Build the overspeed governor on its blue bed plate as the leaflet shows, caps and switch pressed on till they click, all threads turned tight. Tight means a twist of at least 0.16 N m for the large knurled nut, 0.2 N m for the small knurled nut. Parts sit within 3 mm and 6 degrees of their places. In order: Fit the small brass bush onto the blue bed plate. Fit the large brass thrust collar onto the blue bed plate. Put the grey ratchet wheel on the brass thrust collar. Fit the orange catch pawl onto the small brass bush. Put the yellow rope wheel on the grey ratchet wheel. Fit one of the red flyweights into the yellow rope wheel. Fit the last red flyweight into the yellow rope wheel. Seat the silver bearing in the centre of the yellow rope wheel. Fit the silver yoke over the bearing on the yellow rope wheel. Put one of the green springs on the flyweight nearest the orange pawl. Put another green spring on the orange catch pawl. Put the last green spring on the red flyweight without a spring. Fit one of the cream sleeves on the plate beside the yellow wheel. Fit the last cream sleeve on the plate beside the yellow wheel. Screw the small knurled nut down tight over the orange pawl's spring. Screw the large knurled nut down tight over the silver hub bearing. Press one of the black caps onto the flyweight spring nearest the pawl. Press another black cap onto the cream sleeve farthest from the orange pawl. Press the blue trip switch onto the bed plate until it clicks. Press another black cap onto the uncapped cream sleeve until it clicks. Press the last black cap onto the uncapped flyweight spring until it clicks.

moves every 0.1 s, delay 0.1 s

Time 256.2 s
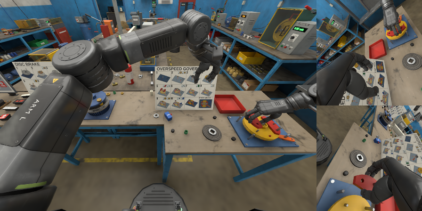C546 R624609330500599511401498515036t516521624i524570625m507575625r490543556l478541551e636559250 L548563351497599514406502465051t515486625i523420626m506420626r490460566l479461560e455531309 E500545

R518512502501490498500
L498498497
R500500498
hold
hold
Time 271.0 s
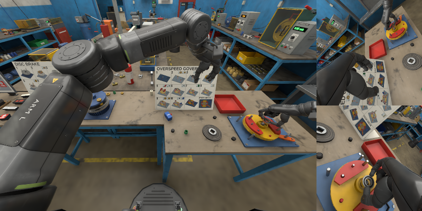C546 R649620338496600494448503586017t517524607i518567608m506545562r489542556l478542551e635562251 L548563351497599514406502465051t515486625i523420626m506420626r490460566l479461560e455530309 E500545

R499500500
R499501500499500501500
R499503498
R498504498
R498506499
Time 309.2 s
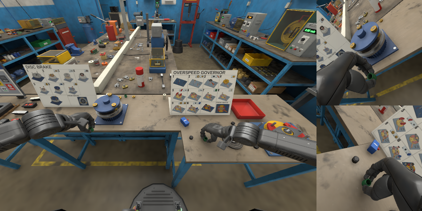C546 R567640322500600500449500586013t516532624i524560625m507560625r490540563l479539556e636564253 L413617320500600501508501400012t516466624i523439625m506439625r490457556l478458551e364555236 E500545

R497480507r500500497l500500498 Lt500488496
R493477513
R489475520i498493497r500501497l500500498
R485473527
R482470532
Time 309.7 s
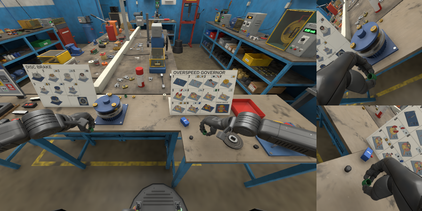C546 R564629328500600500449500586012t516532624i524559625m506560625r490540558l479540553e635563256 L413617320500600501508501400012t515467624i523440625m506439625r490457556l478458551e364555236 E500545

R480467537t500513496r500501498l500501499
R478464541
R475460545
R473457547i499493498r499502499l500501499e474488547
R472455549501499500500
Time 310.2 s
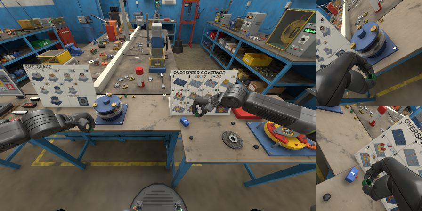C546 R552611348500600500449500586012t516532624i524559625m506560625r490542556l478541551e628563274 L413617320500600501508501400012t515467624i523440625m506439625r490457556l478458551e364555236 E500545

R473456549
R473456549
R474457549
R476466543
R480482534
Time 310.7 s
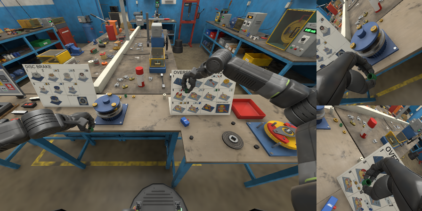C546 R538589372500600500448500585012t516532624i524559625m506560625r490543556l478542551e609555296 L413616320500600501508501400012t515467624i523440625m506439625r490457556l478458551e364555236 E500545

R488495522
hold
R501499501
hold
hold
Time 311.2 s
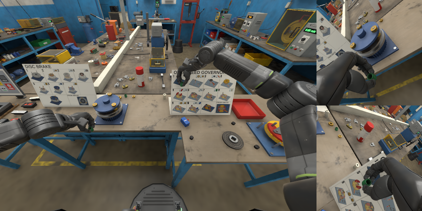C546 R534587380500600500448500585012t516532624i524559625m506560625r490543556l478542551e600553303 L413616320500600501508501400012t515467624i523440625m506439625r490457556l478458551e364555236 E500545

R501500499
hold
hold
R502500498
hold
hold
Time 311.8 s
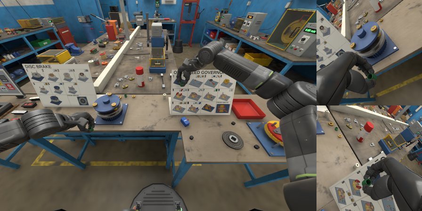C546 R534587380500600500448500585012t516532624i524559625m506560625r490543556l478542551e600553303 L413617320500600501508501400012t515467624i523440625m506439625r490457556l478458551e364555236 E500545

Rt499513496m500494498
hold
B500499499
B497493491
B491481476
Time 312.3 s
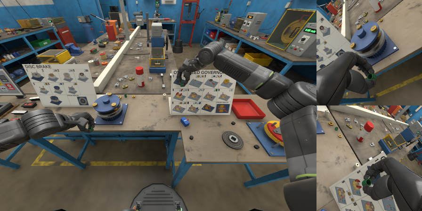C546 R534587380500600500448500585012t515532624i524559625m506560625r490543556l478542551e600553303 L413617320500600501508501400012t515467624i523440625m506439625r490457556l478458551e364555236 E500545

R504498498500500500500 B484467458
B478456444
R509498496 B474448434
B472446431
B473447432
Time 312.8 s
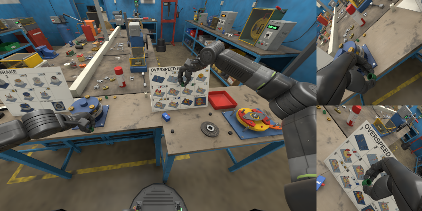C546 R535587379500600500448500585012t515533624i524559625m506560625r490543556l478542551e602553302 L414616319500600501507501400012t515467624i523440625m506439625r490457556l478458551e365554235 E500545

B476454440
B481463452
B488476469
B495488484
B501491488
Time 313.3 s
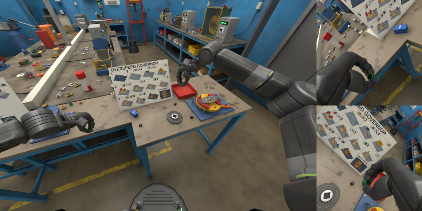C546 R533587380499600500448499585012t515533624i524559625m506560625r490543556l478542551e597553304 L412616320499600501508501400012t515467624i523440625m506439625r490457556l478458551e362555236 E500545

B505483476
B508469459
Rm500492497 B510458444
B511450434
B510447430
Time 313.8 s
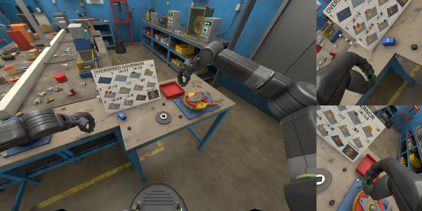C546 R536587380501600500448500585012t515532624i524559625m506560625r490543556l478542551e604553303 L415617320500600501508501400012t515467624i523440625m506439625r490457556l478458551e368554237 E500545

R498498498 B510449432
B509456441
B508465453
B505478470
hold
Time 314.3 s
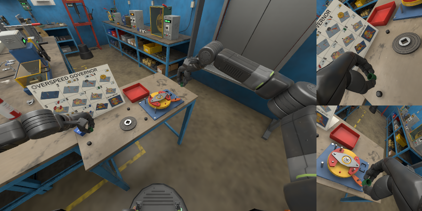C546 R533587379500600500448500585012t515532624i524559625m506560625r490543556l478542551e598553302 L412616319499600500508500400012t515467624i523440625m506439625r490457556l478458551e362555235 E500545

hold
hold
hold
hold
hold
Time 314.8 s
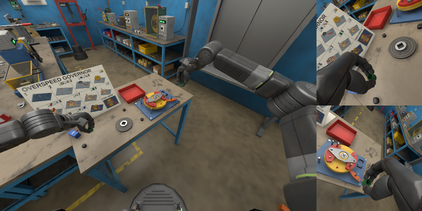C546 R534587380500600500448500585012t515532624i524559625m506560625r490543556l478542551e601553303 L413617320500600501508501400012t515467624i523440625m506439625r490457556l478458551e365555236 E500545

Rt501513496
hold
hold
hold
L503498500
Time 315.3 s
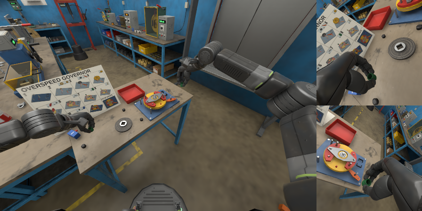C546 R534587380500600500448500585012t515532624i524559625m506560625r490543556l478542551e600553303 L413616320500600501508501400012t515467624i523440625m506439625r490457556l478458551e364555236 E500545

L515492509500501500500
L530487521500503500500
L545488533500504500500
L556492541500505500500
L561495544500506500500e534476577
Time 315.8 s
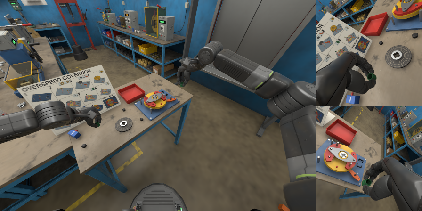C546 R534587380500600500448500585012t515532624i524559625m506560625r490543556l478542551e600553303 L423613328500600501504501400012t515467624i523440625m506439625r490457556l478458551e367549251 E500545

L561495544500507500500e540480570
L560495543501508500500e544485562
L560495542501508500500e547490555
L560495543501508500500e551494550
L560495543500508499500e553497544
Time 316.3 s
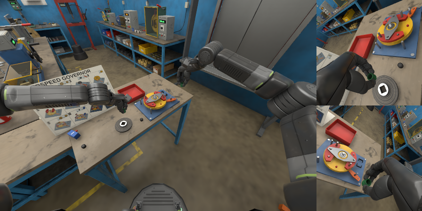C546 R534587379500600500448500585012t515532624i524559625m506560625r490543556l478542551e600553303 L453612351500600500492500400012t515467624i523440625m506439625r490457556l478458551e386540285 E500545

L560495544501509499500
L559496545501509500500
L559495544501508500500
L559495544501507499500e563511525
L556496542501506499500e567514521
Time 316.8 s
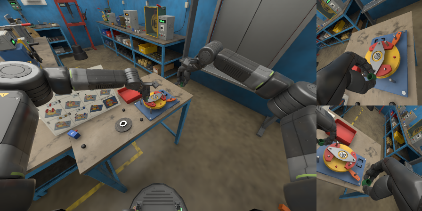C546 R534587379500600500448500585012t515532624i524559625m506560625r490543556l478542551e600553302 L483610374500600499477499403012t515467624i523440625m506439625r490457556l478458551e414541305 E500545

L553497541502506500500e569518515
L542506533501504500500e561523508
L530513524501503500500
L513512513
L502505505
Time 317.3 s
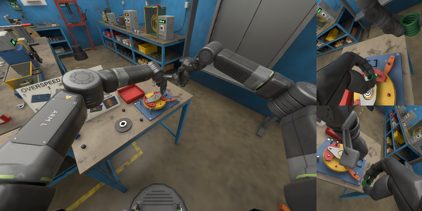C546 R534587379500600500448500585012t515532624i524559625m506560625r490543556l478542551e599553302 L507612392500600499469499405012t515467624i523440625m506439625r490457556l478458551e445551312 E500545

L496499501
L497498499501500499500
hold
L499499499501500500500
hold
